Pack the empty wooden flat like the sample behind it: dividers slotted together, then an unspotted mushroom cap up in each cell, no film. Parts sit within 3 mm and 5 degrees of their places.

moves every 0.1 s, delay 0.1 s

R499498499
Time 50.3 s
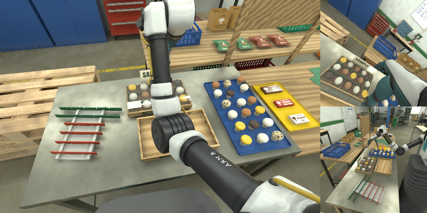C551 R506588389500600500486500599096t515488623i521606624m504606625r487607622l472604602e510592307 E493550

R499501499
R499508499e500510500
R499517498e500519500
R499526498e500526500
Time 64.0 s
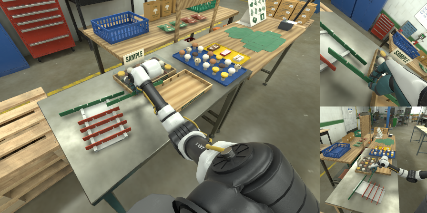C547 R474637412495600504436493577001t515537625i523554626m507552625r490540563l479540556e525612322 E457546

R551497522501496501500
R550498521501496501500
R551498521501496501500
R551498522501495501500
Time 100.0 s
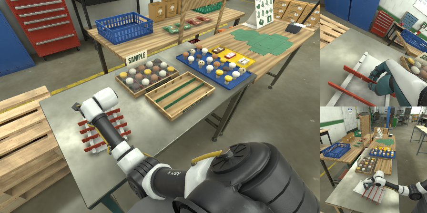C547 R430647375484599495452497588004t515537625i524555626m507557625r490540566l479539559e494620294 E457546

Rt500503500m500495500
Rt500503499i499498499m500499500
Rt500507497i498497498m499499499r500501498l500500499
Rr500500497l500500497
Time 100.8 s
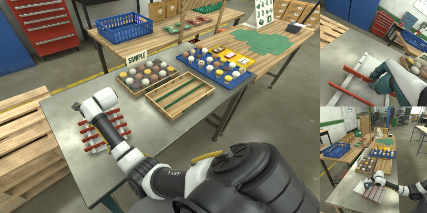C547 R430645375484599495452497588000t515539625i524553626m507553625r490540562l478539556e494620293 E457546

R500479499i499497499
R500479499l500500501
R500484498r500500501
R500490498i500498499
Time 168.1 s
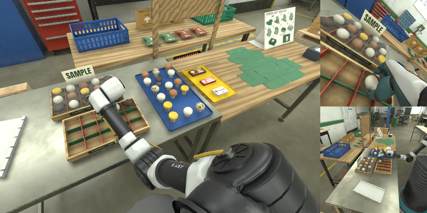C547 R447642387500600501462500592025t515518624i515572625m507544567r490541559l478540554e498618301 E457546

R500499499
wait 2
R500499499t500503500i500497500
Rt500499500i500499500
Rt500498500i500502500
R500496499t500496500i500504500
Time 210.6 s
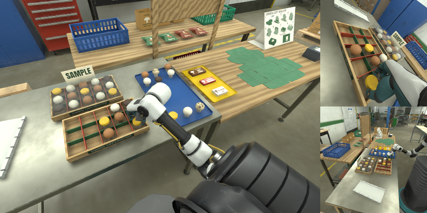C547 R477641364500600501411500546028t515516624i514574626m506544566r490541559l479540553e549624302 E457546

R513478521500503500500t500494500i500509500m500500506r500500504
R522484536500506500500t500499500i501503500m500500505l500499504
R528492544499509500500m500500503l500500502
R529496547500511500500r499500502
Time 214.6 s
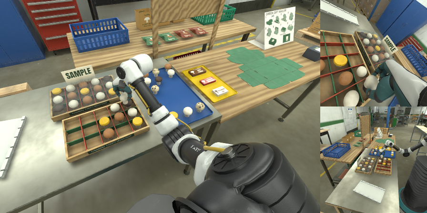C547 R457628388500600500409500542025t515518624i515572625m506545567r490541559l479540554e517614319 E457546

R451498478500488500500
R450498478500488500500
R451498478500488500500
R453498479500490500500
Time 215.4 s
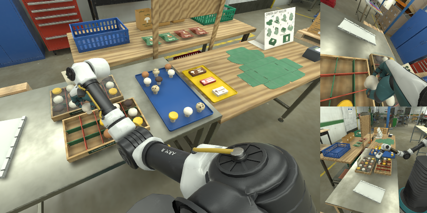C547 R419628372501600499401501513025t515518624i515572625m506545567r490541559l479540554e486604310 E457546

hold
R500499499501500500500
hold
hold
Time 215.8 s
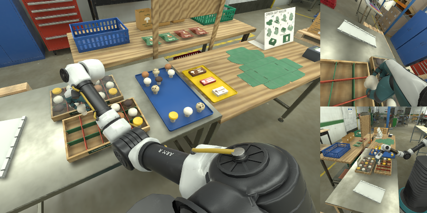C547 R416628371501600500401501513025t515518624i515572625m506545567r490541559l479540554e483603309 E457546

R500498498
hold
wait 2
R501507498
R502517498
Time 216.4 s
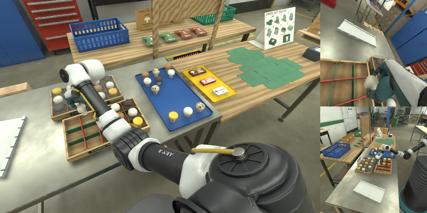C547 R416628370501600500401501513025t515518624i515572625m506545567r490541559l479540554e483603309 E457546

R502526498
R501527498
R501524498
R501515498t499505499i501494499r500501500
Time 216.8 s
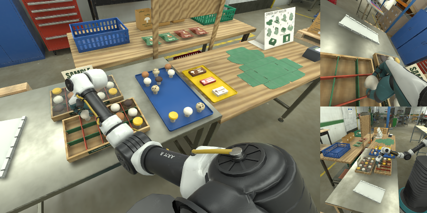C547 R416639370501600500401501513025t515518624i515572625m506545567r490541559l479540554e485606307 E457546

R500506499
hold
hold
hold
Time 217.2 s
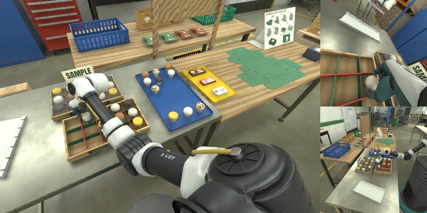C547 R416642370501600500401501513025t514518624i515572625m506545567r490541559l479540554e486607307 E457546

hold
Rt500503500i500497500
Rt500501500i500500501
Rt500498500i500502500
R500496498t500496500i500504500
R500486499t500489500i500512499m500500502r500500502l500500502
R502476501500501500500t501490500i500512500m500499504r500499504l500499502
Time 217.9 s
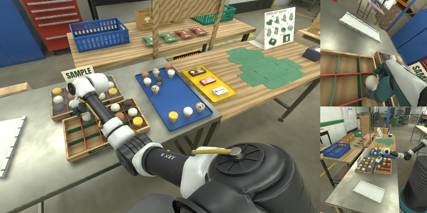C547 R416642370501600500401501513028t514516624i515574625m506545567r490541559l479540554e486607307 E457546

R511470510500504501500t501494500i500508500m500499505r500499505l501498503
R521473520499507501500t501499500m500499505r500499504l501499503
R527482527498512502500
R528492528498516502500m500500502r500500502l500500502
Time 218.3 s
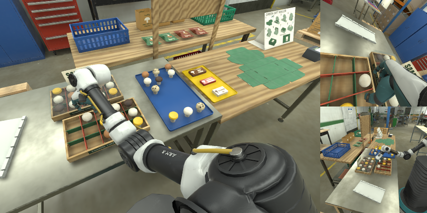C547 R421632375500600500402500518042t515508624i515585625m506543572r490540564l479539557e488606311 E457546

R527498527498519503500
R526497526498519503500l500500501
R527498526498519503500m500500501l500500501
R526498525498518502500
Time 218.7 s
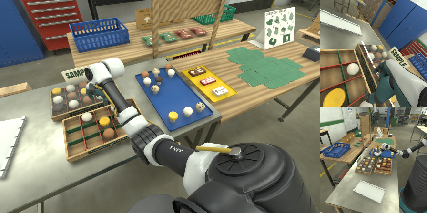C547 R431630386495600497409497542041t515508624i515585625m506543574r490540566l479539559e496607316 E457546

R526499525498519502500
R526498526498519503500
R527499526499519503500
R527498526499519502500
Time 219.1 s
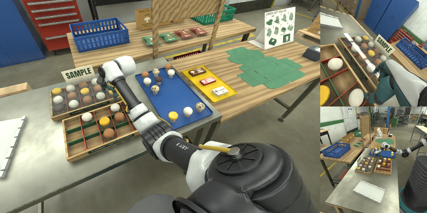C547 R442630397490599495424496565041t515508624i515585625m506543574r490540566l479539559e503608320 E457546

R526499525498518502500
R526498525498518503500
R526498526498519503500
R527498526499519503500
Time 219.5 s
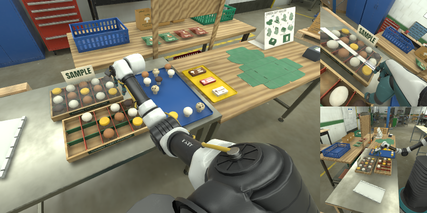C547 R453630409485599495443496582041t515508624i515585625m506543574r490540566l479539559e509607323 E457546

R526498525499519502500
R526498525498519502500
R526497525498519503500
R527498526498519503500
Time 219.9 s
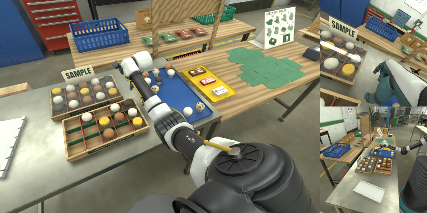C547 R463631420480598497468497595041t515508624i515585625m506543574r490540566l479539559e513604327 E457546

R526499525498518502500
R527498526499518502500
R528500527499517502500
R528503527499515502500
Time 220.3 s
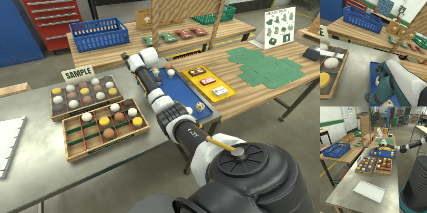C547 R474631432476597500494499600041t515508624i515585625m506543574r490540566l479539559e514598332 E457546

R522508521499510501500
R515511512500505500500
R507507504
R502501500
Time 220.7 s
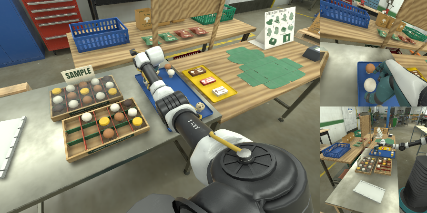C547 R483634441474597502509501600041t515508624i515585625m506543574r490540566l479539559e513590337 E457546

hold
hold
hold
hold
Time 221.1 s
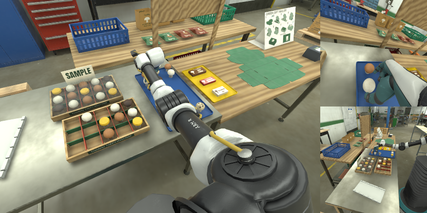C547 R484635442475597502510500600041t515508624i515585625m506543574r490540566l479539559e513590337 E457546

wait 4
R500507497t500506500i500495500
R500516497500500501500
R500517497
R501510499t500504500i500495500
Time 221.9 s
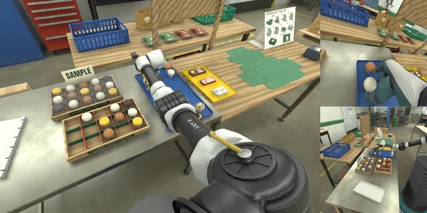C547 R484639441474597502510500600036t515512624i515582625m506543574r490540566l479539559e512590337 E457546

Ri500495500
R500499498t500503500i500495500
Rt500503500i500495500
Rt500504500i500495500
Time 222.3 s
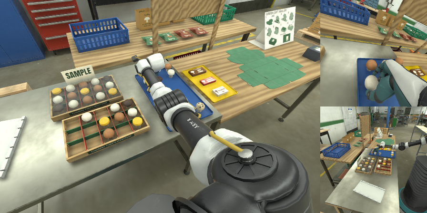C547 R484642442474596502510500600029t515516624i515576625m506543574r490540566l479539559e512589337 E457546

Rt500504500i500495500
R500495498t500502500i500497499
R501487497t501505500i501494499m500500497r500500498l500501498
R500477496r500500497l501500497
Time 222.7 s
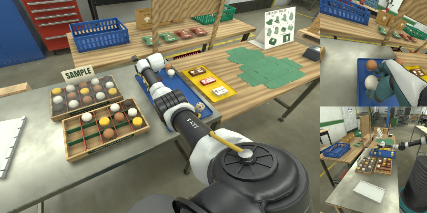C547 R484642442474596502510500600026t515517624i515574625m506543574r490540566l479539559e512589337 E457546

R497467491500499500500t501507499i501494499m500500497
R493463483500497500500t500507499m500500497r500500497l501501497
R485470470500492500500i500494499m500500497r500500497l500501498
R479484458500487500500m500500497
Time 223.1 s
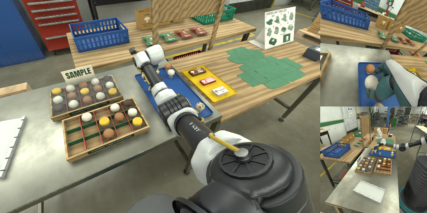C547 R482629437474596502507500600025t515518624i515573625m506543570r490540562l479539556e515594335 E457546

R475494452500482500500m500500497r500501498l500501498
R476497453500481500500
R475499454499480500500
R476499454499480500500
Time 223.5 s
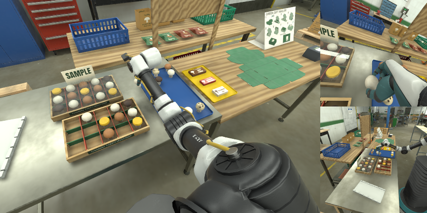C547 R472627419474597496483499599025t515518624i515573625m506543567r491541560l479541554e521606328 E457546

R476499455500480500500
R475499454500480500500
R475499454499480500500
R475498454499479500500
